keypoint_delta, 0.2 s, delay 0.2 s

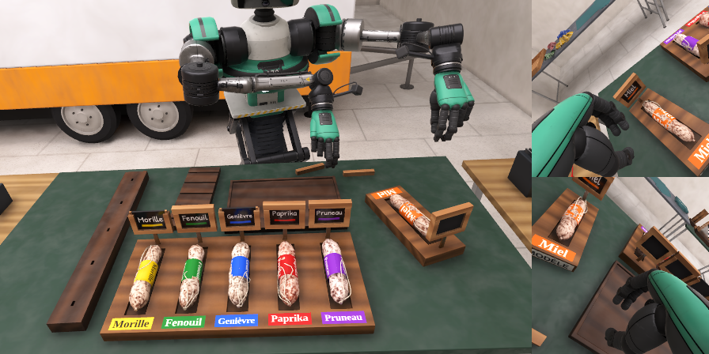R 150 564 883, -2 100 -2, 5 -2 -100, 34, tips 15 22 124, 23 72 126, 6 72 125, -10 40 66, -22 39 60. L 390 436 780, 0 100 -1, 1 1 100, 23, tips 15 -28 124, 24 -66 125, 6 -66 125, -10 -40 66, -22 -39 60. Base. Camera 1485, -3 57 82, 100 5 0

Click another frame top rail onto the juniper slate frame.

R588533540502501502498500493t500500500i500500500m500500500r500500500l500500500 L501501501501499496501500505t501500500i500500500m499501500r500500500l500500500 B500500500
